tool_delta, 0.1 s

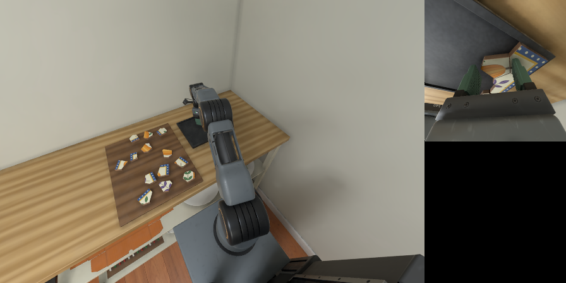R -64 608 689, 7 100 -2, 33 0 94, 61. Base. Camera 646, 0 76 64, 100 0 0

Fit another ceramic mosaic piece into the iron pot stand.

R500500494500500500507 B500500500
